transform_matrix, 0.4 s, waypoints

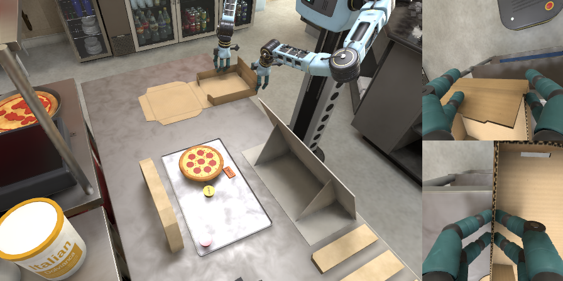R 455 -218 40, 10 -2 -99, 1 100 -2, 0, tips 19 -5 130, 19 7 130, -19 5 130, -19 -7 131. L 350 -24 68, -11 -41 -91, 23 88 -42, 87, tips 19 52 131, 19 -51 131, -19 -50 132, -19 57 130. Base. Camera 1046 867 811, -30 -61 -73, -90 44 0
right matrix: -0.995 0.008 0.101 0.455 0.006 1.000 -0.019 -0.218 -0.101 -0.019 -0.995 0.040; gripper: 0.000; thumb: 0.019 -0.005 0.130; index: 0.019 0.007 0.130; middle: -0.019 0.005 0.130; ring: -0.019 -0.007 0.131
left matrix: -0.968 0.228 -0.108 0.350 0.252 0.879 -0.405 -0.024 0.002 -0.420 -0.908 0.068; gripper: 0.087; thumb: 0.019 0.052 0.131; index: 0.019 -0.051 0.131; middle: -0.019 -0.050 0.132; ring: -0.019 0.057 0.130
base: 0.000 0.000 0.000

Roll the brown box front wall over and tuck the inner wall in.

right matrix: -0.995 -0.004 0.104 0.456 -0.006 1.000 -0.016 -0.215 -0.104 -0.017 -0.994 0.039; thumb: 0.019 0.024 0.109; index: 0.019 -0.035 0.093; middle: -0.019 -0.034 0.094; ring: -0.019 0.036 0.091
left matrix: -0.999 -0.032 0.002 0.364 -0.031 0.957 -0.289 -0.037 0.007 -0.289 -0.957 0.061; index: 0.019 -0.052 0.131; middle: -0.019 -0.051 0.131; ring: -0.019 0.041 0.132
